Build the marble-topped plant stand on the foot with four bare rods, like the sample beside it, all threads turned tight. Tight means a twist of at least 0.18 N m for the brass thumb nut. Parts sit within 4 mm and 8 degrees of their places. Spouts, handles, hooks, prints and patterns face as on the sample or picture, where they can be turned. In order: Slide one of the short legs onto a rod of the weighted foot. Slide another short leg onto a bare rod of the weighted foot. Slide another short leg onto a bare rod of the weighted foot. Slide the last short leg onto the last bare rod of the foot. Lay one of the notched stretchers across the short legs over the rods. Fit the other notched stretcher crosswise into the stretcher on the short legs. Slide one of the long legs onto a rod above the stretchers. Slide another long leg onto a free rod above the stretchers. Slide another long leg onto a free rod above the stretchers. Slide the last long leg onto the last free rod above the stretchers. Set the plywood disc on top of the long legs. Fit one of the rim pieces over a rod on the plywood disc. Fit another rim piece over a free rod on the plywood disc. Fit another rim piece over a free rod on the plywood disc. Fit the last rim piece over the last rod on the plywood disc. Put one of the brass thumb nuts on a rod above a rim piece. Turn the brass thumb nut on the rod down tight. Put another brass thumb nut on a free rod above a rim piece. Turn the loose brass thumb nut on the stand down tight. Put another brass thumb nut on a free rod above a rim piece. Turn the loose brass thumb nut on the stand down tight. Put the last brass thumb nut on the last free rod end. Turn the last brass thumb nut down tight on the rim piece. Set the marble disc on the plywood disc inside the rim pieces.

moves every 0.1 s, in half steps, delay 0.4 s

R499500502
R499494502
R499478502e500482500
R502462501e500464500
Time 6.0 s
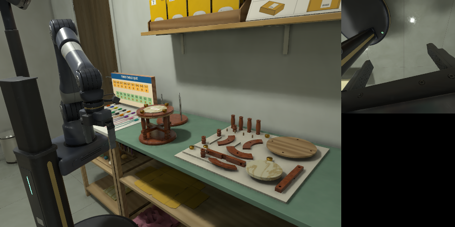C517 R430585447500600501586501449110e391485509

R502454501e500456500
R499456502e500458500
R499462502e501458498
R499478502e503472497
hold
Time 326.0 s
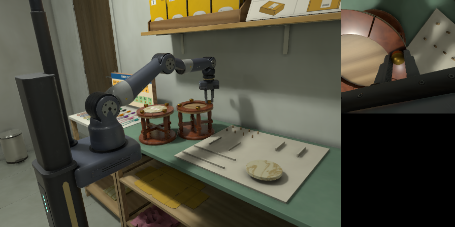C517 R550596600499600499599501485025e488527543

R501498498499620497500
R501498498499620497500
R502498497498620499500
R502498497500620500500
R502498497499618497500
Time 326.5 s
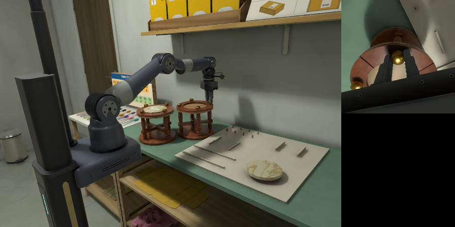C517 R550596600499600500529500404025e488527543

R502498497498620499500
R500498496500622500500
R500498496501622498500
R500498496500620500500
R500498496500620500500
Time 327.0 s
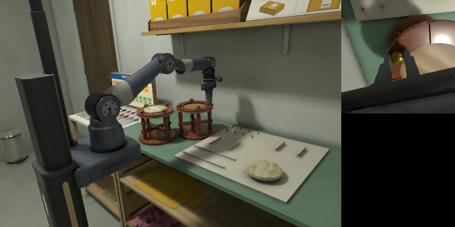C517 R550596600500600499427499432025e488527544

R500498496500614500500
R500498496500580500500
R500498496500540500510
hold
hold
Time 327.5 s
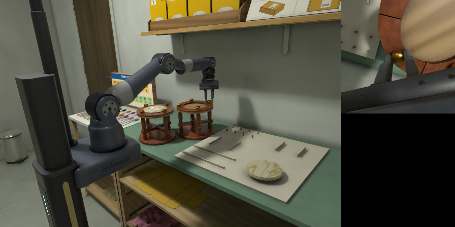C517 R550597600499600499411500545025e488527543

hold
hold
hold
hold
R498498499
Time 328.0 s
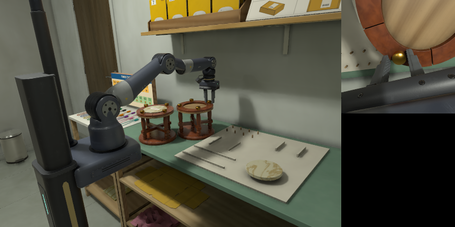C517 R550596600499600499420500560035e488527543

hold
R497500498
hold
R498498499
hold
R499498497500492500500
R499498497500452500500
R499498497500406500500
R498498499500384500500
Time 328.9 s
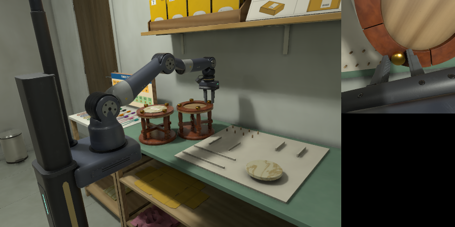C517 R550597600499600499420500560035e488527543

R498498499500380500500
R499498497500382500500
R499498497500380500500
R499498497500378500500
R499498497500380500500
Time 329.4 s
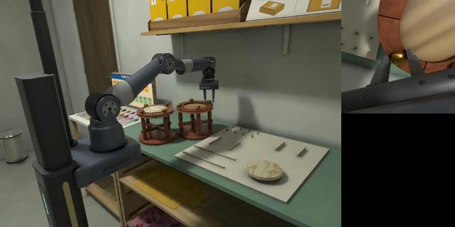C517 R550597600499600499400499495035e488527544

R499498497500380500500
R499498497500382500500
R498500499500380500500
R498500499499378502500
R499498497499378502500
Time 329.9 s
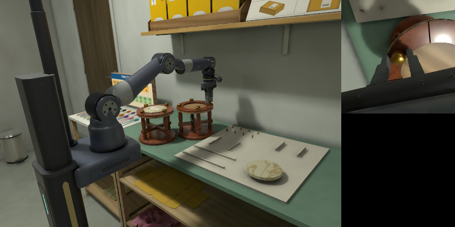C517 R550596600500600499461499408035e488527543

R499498497500380500500
R499498497500380500500
R498498499500380500500
R498498499500380500500
R499498497500380500500
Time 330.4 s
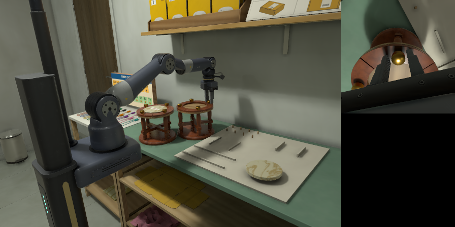C517 R550597600499600499566500425035e488527543

R499498497500380500500
R499498497500380500500
R498498499500380500500
R498498499500380500500
R499498497500380500500
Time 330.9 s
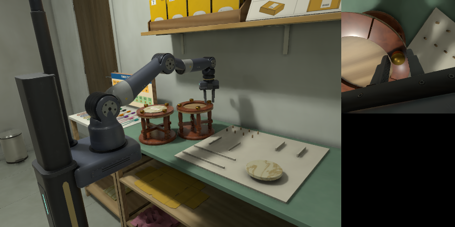C517 R550597600500600499596501526035e488527543

R499498497500378500500
R499498497500380500500
R498498499500388500465
R498498499500420500500
R499498497500460500500
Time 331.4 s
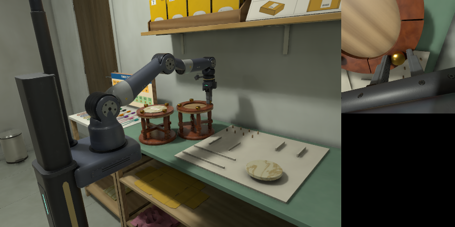C517 R550596600500600499519501598035e488527543

hold
hold
hold
hold
hold
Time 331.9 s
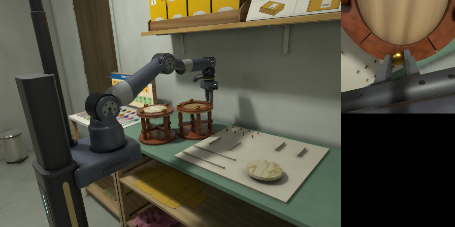C517 R550596600500600499449501586025e488527544

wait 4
R499500497501548498500
R499500497501598498500
R499500497500618500500
R500500496500620500500
R500500496501620498500
R500500496501620498500
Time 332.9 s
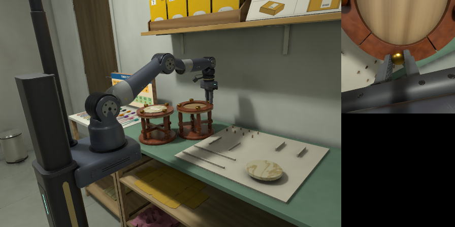C517 R550596600500600499472501596025e488527543

R500500496501620498500
R500500496501620498500
R500500496501620498500
R500500496501620498500
R500500496501620498500
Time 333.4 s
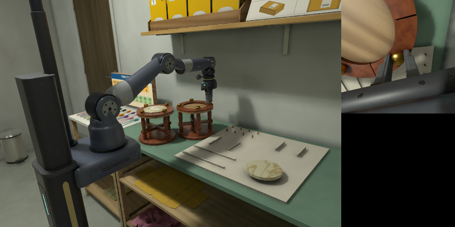C517 R550597600500600499573501568025e488527544

R500500496501618498500
R500500496500620500500
R500500496500620500500
R500500496500620500500
R499500497500620500500
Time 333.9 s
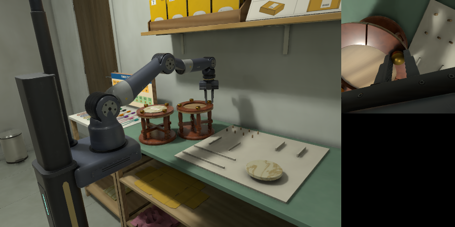C517 R550597600500600499593500464025e488527543

R499500497500622500500
R499500497500620500500
R499500497500620500500
R499500497501618498500
R499500497501620498500
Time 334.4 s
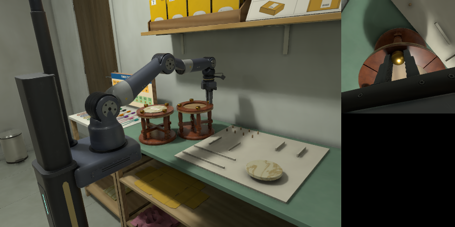C517 R550597600500600499508499400025e488527543

R499500497500620500500
R499500497501620498500
R499500497501620498500
R499500497500620500500
R499500497500612500500
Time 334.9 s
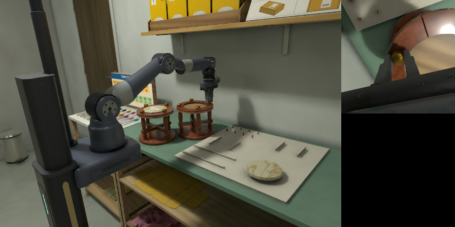C517 R550597600499600499414499450025e488527543

R499500497501578498500
R499500497500538500510
R499500497498514499500
hold
hold
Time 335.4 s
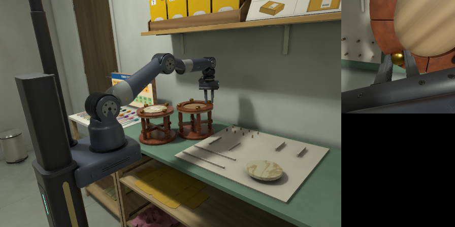C517 R550597600499600500414500551025e488527543

hold
hold
R499498497502450501500
R499498497500400500500
R499498497500380500500
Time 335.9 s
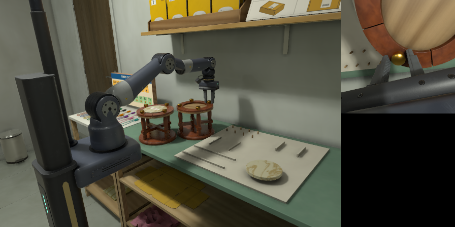C517 R550597600500600499420501559035e488527544

R498498499500380500500
R501498498500380500500
R499498497500380500500
R499498497499380502500
R499498497499382502500
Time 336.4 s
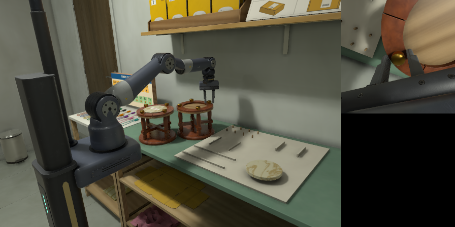C517 R550597600500600499404500472035e488527543

R498500499500380500500
R498498499500378500500
R498496499500380500500
R499498497500380500500
R499498497500380500500
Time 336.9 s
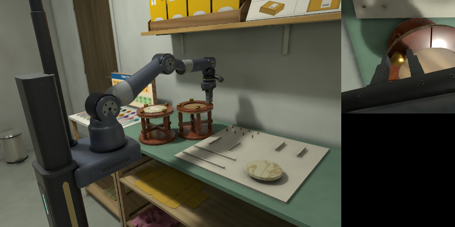C517 R550597600500600499483499402035e488527543

R499498497500378500500
R499500497500380500500
R499498497500382500500
R498498499498380499500
R498498499498380499500
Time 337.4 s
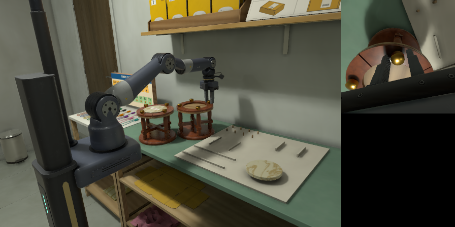C517 R550597600500600500574500433035e488527543

R497500498499378502500
R499498497499380502500
R499498497500380500500
R499498497501380498500
R499498497500380500500
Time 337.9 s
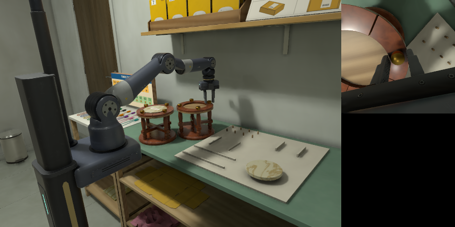C517 R550597600500600499593501538035e488527544

R499498497500382500500
R498500499500380500500
R498498499500386500465
R498498499500422500500
R499498497500460500500
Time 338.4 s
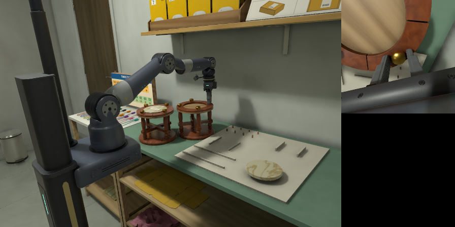C517 R550597600500600499496501600035e488527543

hold
R499498497500498500500
hold
hold
hold
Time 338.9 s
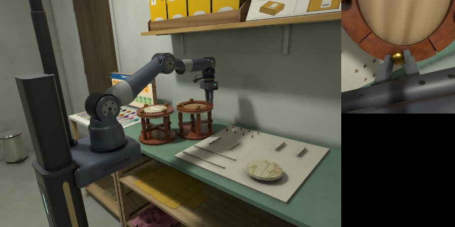C517 R550597600500600499449500586024e488527543

hold
R499498497500550500500
R499498497500600500500
R499498497500618500500
R499498497500618500500
R499498497500620500500
R499498497501620498500
R499498497501622498500
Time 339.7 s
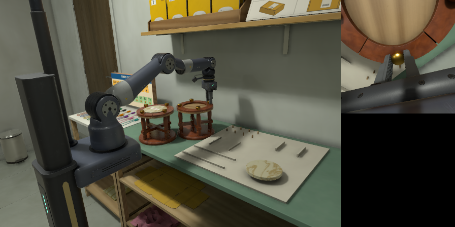C517 R550597600500600499504501600024e488527544

R499498497501620498500
R499498497501620498500
R499498497501620498500
R499498497501620498500
R499498497501620498500
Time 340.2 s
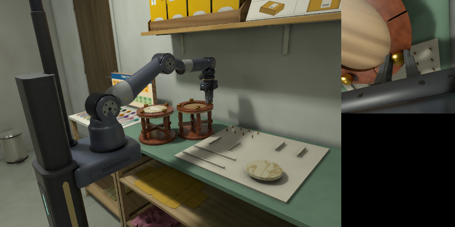C517 R550597600500600499592501540024e488527544

R499498497501620498500
R499498497500620500500
R499498497500620500500
R499498497500620500500
R499498497500622500500
